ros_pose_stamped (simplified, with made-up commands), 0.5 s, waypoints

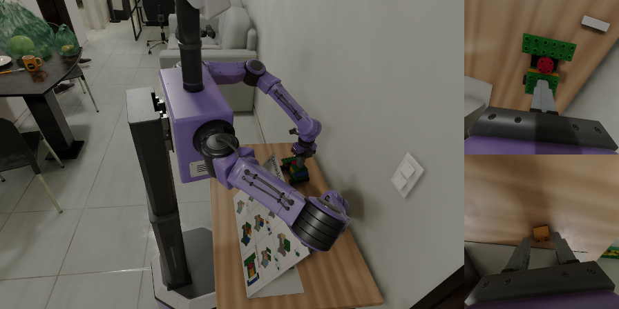R 372 -355 46, -19 -3 -98, 14 -99 0, 48. L 514 -9 93, 0 0 -100, 100 1 0, 0. Base. Camera -88 -759 934, 25 71 -66, 95 -31 3
right_pose: {position: {x: 0.3721, y: -0.3551, z: 0.0460}, orientation: {x: 0.993, y: 0.069, z: -0.094, w: 0.008}}
right_gripper: {position: 0.0478}
left_pose: {position: {x: 0.5145, y: -0.0093, z: 0.0933}, orientation: {x: 0.704, y: 0.710, z: -0.001, w: 0.002}}
left_gripper: {position: 0.0000}
base: {forward: 0.0000, left: 0.0000, turn_left: 0.000}

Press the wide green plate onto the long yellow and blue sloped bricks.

right_pose: {position: {x: 0.3725, y: -0.3551, z: 0.0455}, orientation: {x: 0.993, y: 0.069, z: -0.094, w: 0.008}}
left_pose: {position: {x: 0.5145, y: -0.0080, z: 0.0721}, orientation: {x: 0.704, y: 0.710, z: 0.000, w: 0.001}}
base: {forward: 0.0000, left: 0.0000, turn_left: 0.001}
